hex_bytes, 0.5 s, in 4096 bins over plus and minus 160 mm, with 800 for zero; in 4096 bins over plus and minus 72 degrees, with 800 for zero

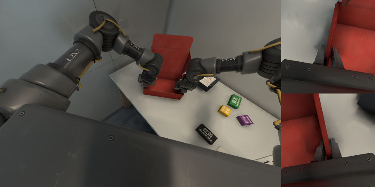R 295 577 387, 20 90 39, 97 -14 -18, 17. L 37 562 431, -3 89 45, 98 12 -17, 19. Base. Camera 605, 0 86 51, 100 0 0

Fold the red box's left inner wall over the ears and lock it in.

800800800800800800DED7FA7EC8188037FB802E608008007FF
